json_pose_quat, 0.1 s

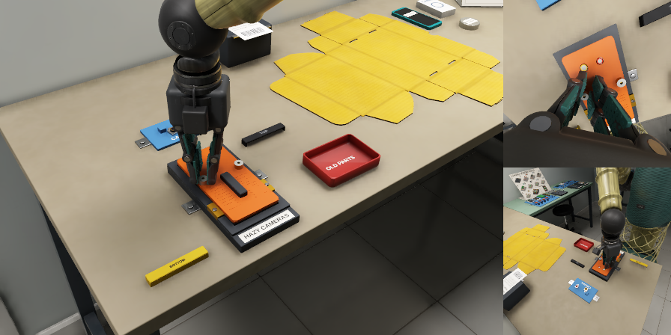R 753 105 48, -1 0 -100, -54 -84 1, 13. Base. Camera 205 328 536, 67 -37 -64, -48 -88 1
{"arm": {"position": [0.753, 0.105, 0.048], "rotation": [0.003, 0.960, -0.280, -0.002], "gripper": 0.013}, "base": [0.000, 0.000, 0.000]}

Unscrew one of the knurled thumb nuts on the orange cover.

{"arm": {"position": [0.755, 0.111, 0.047], "rotation": [0.003, 0.990, -0.139, -0.002], "gripper": 0.009}}
